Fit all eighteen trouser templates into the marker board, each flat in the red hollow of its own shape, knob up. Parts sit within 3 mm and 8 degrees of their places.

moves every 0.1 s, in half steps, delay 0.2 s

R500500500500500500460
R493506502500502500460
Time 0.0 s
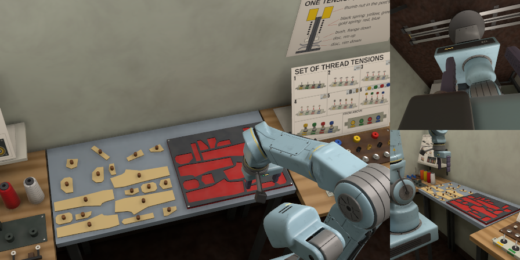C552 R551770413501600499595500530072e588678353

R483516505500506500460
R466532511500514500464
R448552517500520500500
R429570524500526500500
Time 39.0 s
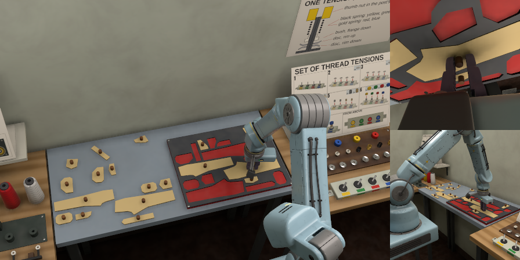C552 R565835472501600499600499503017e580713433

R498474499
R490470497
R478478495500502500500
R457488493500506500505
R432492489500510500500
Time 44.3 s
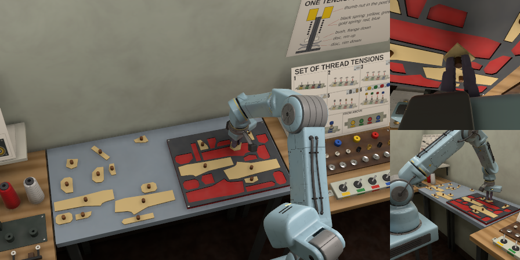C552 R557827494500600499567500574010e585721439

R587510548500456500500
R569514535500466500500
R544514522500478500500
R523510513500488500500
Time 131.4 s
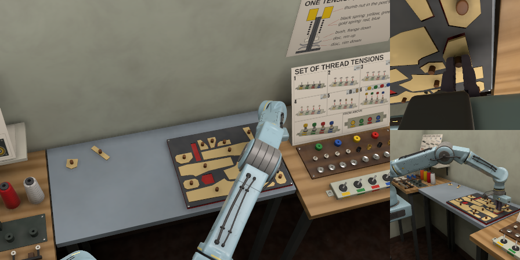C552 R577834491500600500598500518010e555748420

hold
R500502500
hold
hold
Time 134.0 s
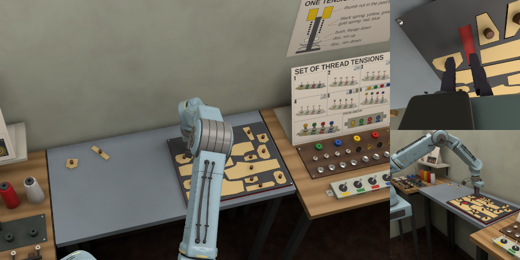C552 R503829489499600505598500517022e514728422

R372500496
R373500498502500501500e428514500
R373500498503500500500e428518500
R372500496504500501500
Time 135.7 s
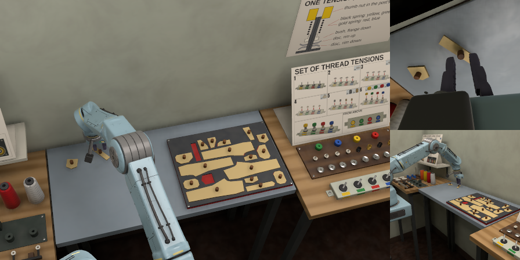C552 R428832486498599511599500517022e470743421

R501520498
R501522498
R503516500500500500494
R503508503
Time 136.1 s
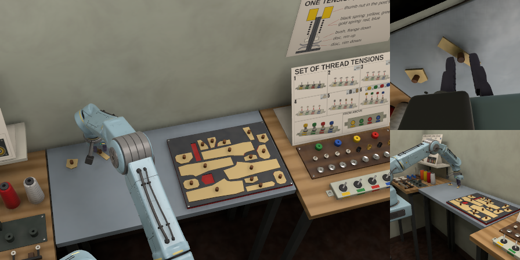C552 R428835486498599511599500517022e469745421

R503504503
hold
R501500498500500500485
hold
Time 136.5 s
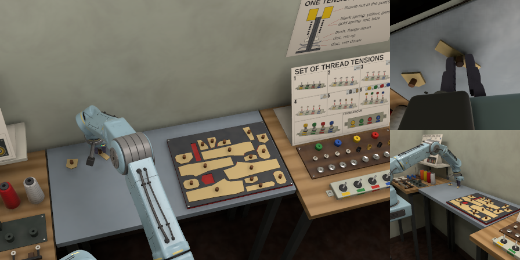C552 R429837486498599511599500517016e469746422

R500500500
hold
hold
hold
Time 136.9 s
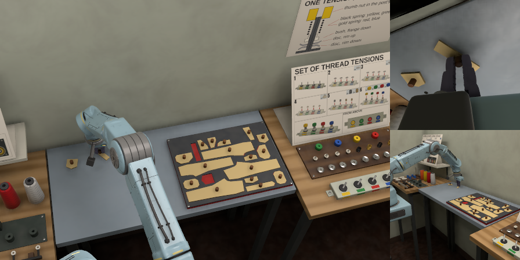C552 R429837486498599511599500517010e470745422

R500480500
R503462500
R513456500500502500500
R526464500500506500500
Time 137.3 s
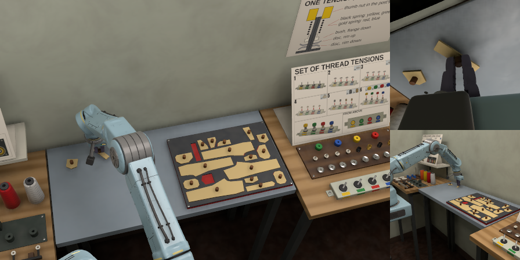C552 R429832486498599512599500517010e470743421

R552472503500510500500
R578484502500516500500
R600494504498520499500
R614496505498524499500
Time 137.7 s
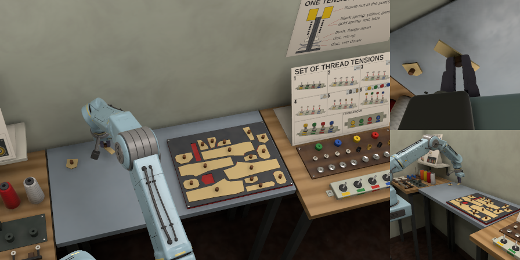C552 R440827487499599512600500509010e476735420

R620500505500524500500
R623500504500524500500e570474503
R620500505500526500500
R621500506500526500500
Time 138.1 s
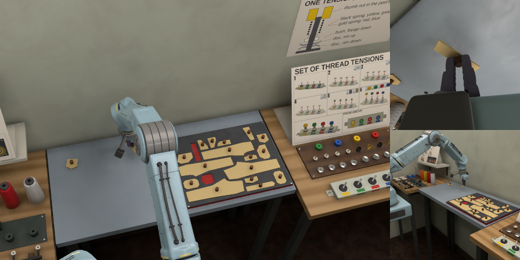C552 R465826488501599511600500492010e490728420

R620500505500524500500
R618502503500524500500
R618504503500524500500
R613506504500524500500
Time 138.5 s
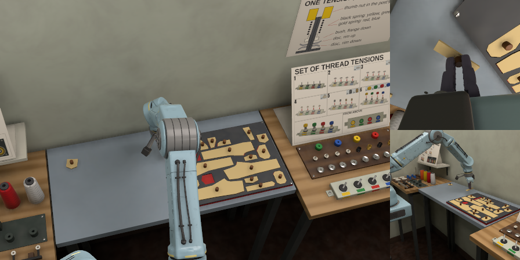C552 R491827489503599511596500473010e503725420

R597510504498520499500
R574514504498516499500
R550512502500510500500
R527510501
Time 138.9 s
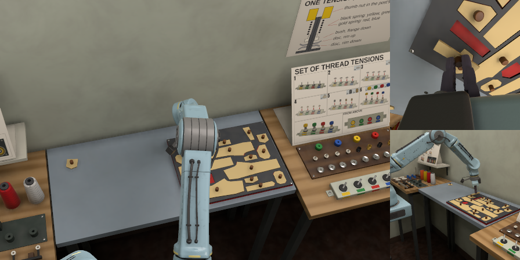C552 R512829490505599510591499458010e513726421

R510506500501502498500
hold
hold
hold
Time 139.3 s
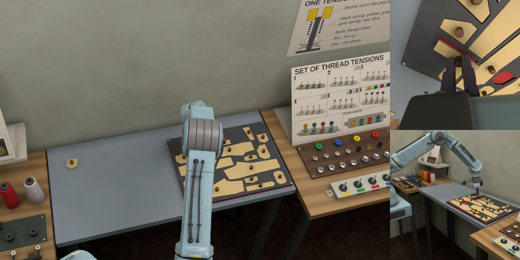C552 R516830490506599510590499456010e515727422

R498508499
R498516499
R500518500
R500514500
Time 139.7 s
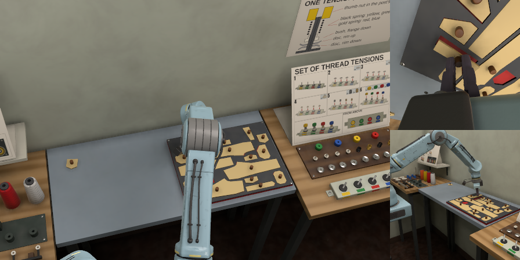C552 R516832490506599510590499456010e514728422

R500512500
R500512500
hold
hold
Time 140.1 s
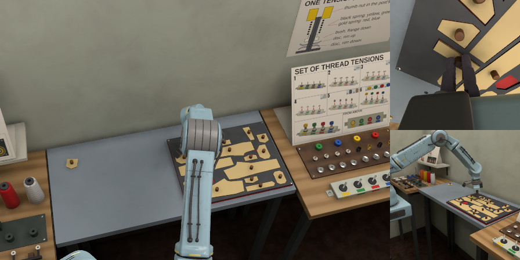C552 R516834490506599510590499456010e514730423

hold
R500500500499500502510
R500500500499500502506
hold
hold
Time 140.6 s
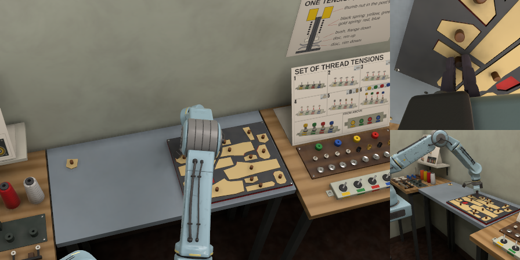C552 R516835490505599510590499456016e515730423

R499492502
R496476502
R489468501
R478478498
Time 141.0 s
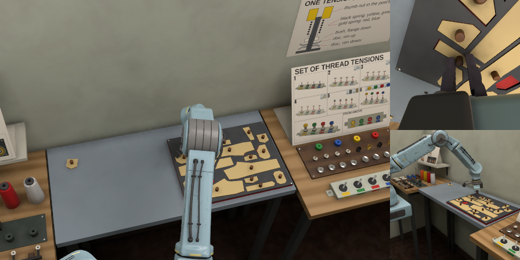C552 R515832490505599510590500456017e515729423

R455488495500498500505
R428492490499496502500
R400494486496494502500
R382498484496492502500e441500496
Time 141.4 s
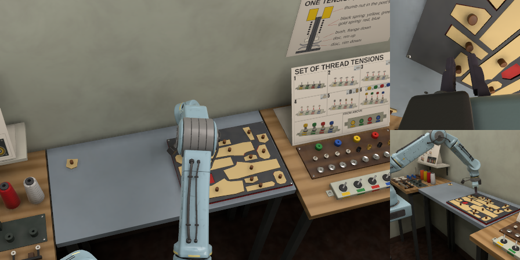C552 R506829489505599510590500457022e509726421

R369500484497490500500e436504497
R366500481496492502500
R367500482496492502500
R365502483496492502500
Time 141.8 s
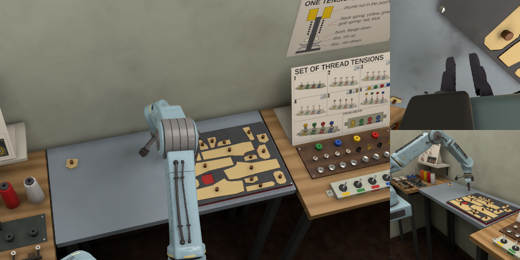C552 R479828485503600507593499463022e495726420

R366502481496492502500
R367500482496492502500
R367500482496492502500
R369500484496492502500
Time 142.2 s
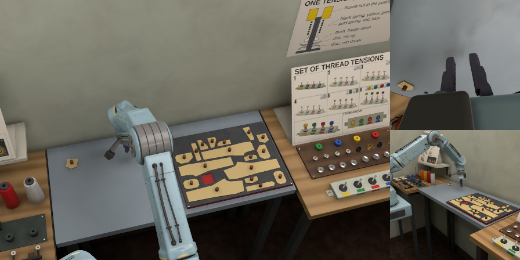C552 R450828481502600504595499469022e479731418

R369502481496490502500
R370506482496490502500
R383510485496492502500
R405514487
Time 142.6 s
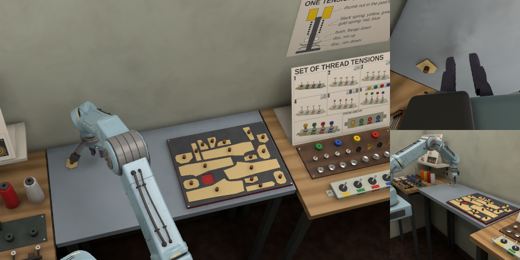C552 R421829477501600501597499475022e463742416

R434514490499496502500
R461510494
R483506499
R493504499
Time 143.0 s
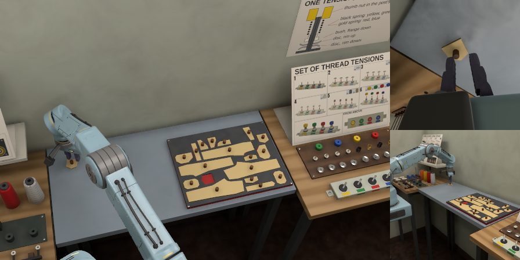C552 R406832475501600499598499478022e453753415

hold
hold
hold
R502508501
R502516501
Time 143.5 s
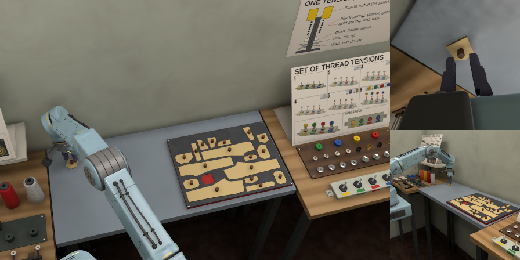C552 R405832475500600499598500478022e453754415

R502520501
R501518498500500500494
R503514500
R503508500
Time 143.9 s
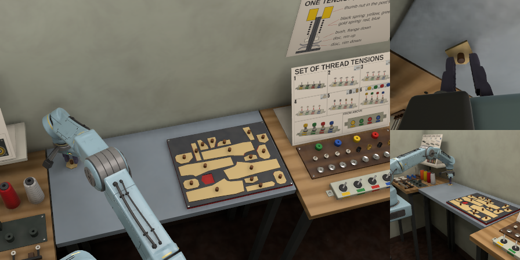C552 R405836475500600499598500478021e453756415

hold
hold
R500500500500500500485
hold
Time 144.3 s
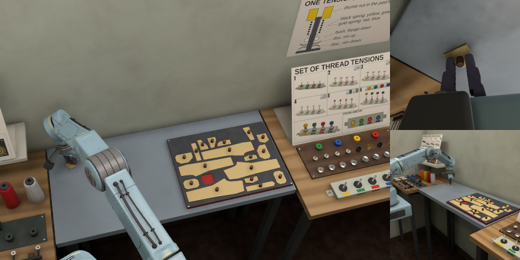C552 R405837475500600499598500478016e453756416

hold
hold
hold
hold
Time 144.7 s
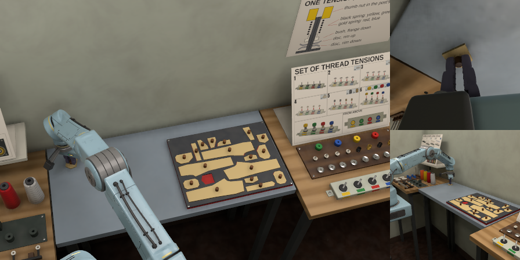C552 R405837475500600499598500478010e453756416

R500482500
R503462500
R514454499500504500500
R529462496500510500500
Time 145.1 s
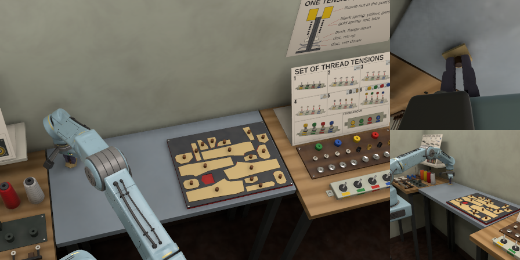C552 R405833475500600500598500478010e453753415

R556474494500518500500
R583484490498526499500e551430500
R610492489498534499500
R621498487500538500500
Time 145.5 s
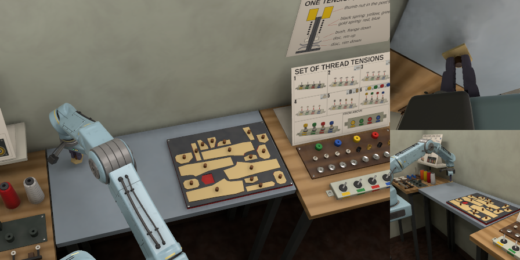C552 R417827473500600499594500465010e461740414

R628500485500540500500
R631500485500542500500
R631500485498542499500
R631500485498540499500
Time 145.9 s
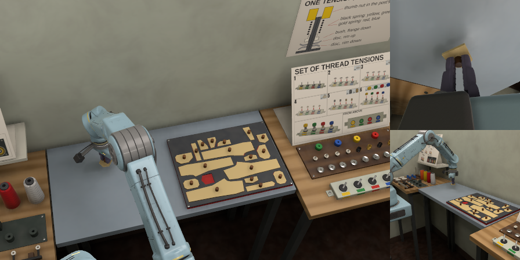C552 R444827470500600500579500439010e474725413

R631500485500540500500
R632500486500542500500
R629498487500542500500
R631500485500540500500
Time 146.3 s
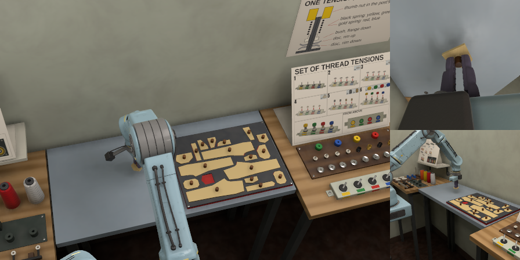C552 R473827467500600500557500418010e487717412

R629500484498540499500e568482499
R628500485498540499500e568488499
R627504487500540500500
R624506487500540500500
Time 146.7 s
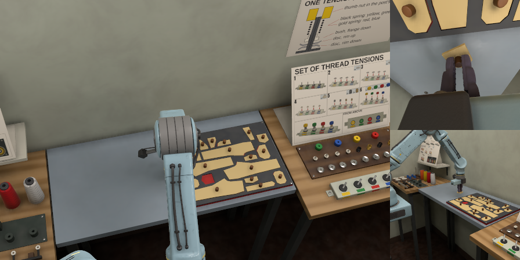C552 R501826464500600499529499404010e502713411

R607508489500534500500
R583512490500526500500
R553512494500516500500
R528508497500508500500
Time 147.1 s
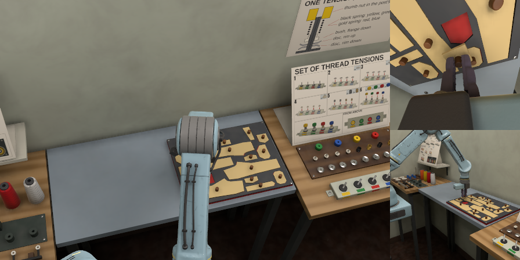C552 R524828462500600500504500400010e513713412

R508504499501504498500
hold
R500500500
hold
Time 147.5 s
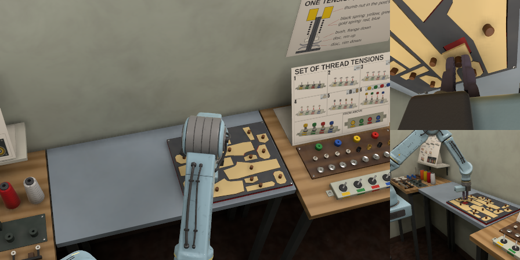C552 R527830461500600500500500400010e515714412

R500500500
R500508500
R500518500
R500518500500498500500
R500514500
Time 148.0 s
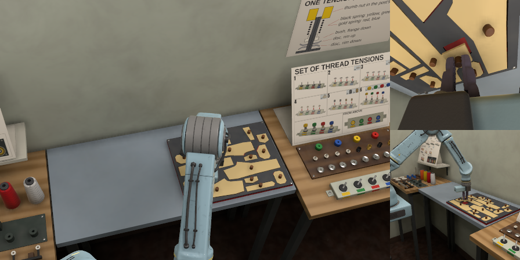C552 R528831461500600500500500400010e515715413

R500512500
R500512500
hold
hold
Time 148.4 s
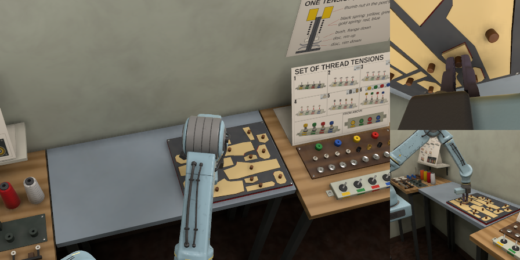C552 R528834461500600500501500400010e515717415

hold
R500500500499500502510
R500500500499500502506
hold
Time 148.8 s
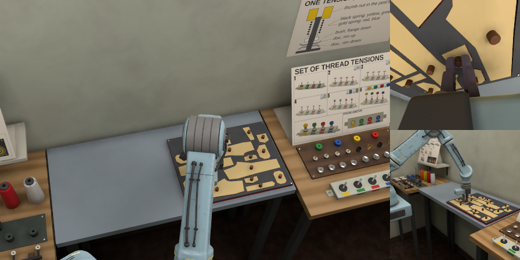C552 R527834461500600500501500400012e516717415

hold
R499490502
R500472503
R498450499
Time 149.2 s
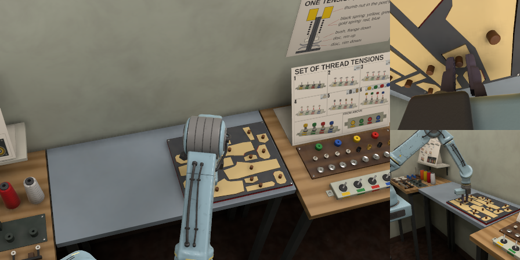C552 R527834461500600500501500400016e516717414

R495432491
R486420476500500500540
R478414457500500500540
R471418440500500500540
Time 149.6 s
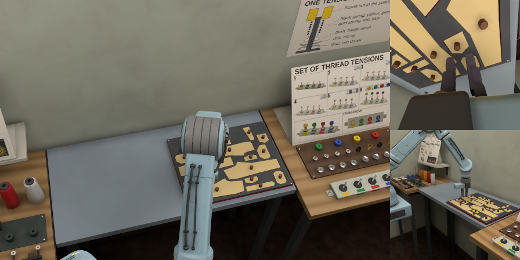C552 R526820459500600500501500400018e513708406

R467428432498500499540
R471446438498500499530
R477464453
R486482470
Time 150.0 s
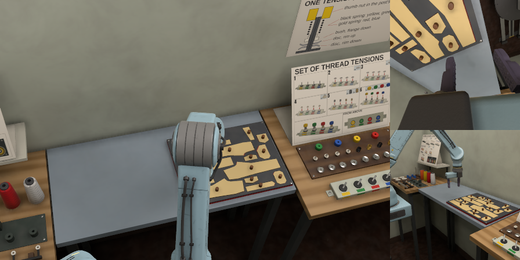C552 R520804446500600500501500400070e509695390

hold
R498500499
hold
hold
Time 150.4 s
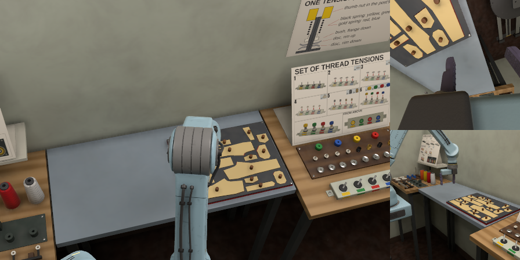C552 R518802442500600500501500400072e508692386

hold
hold
hold
hold
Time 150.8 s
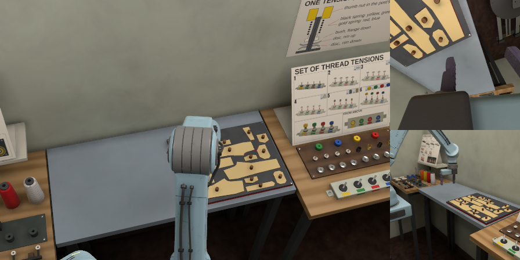C552 R518802442500600500501500400072e508692386

hold
hold
hold
hold
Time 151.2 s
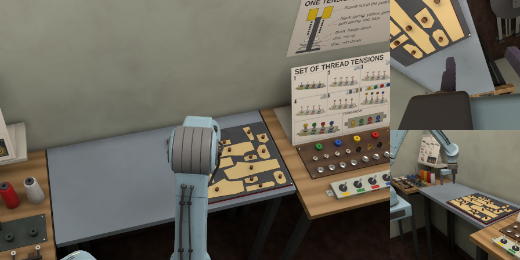C552 R518802442500600500501500400072e508692386

done
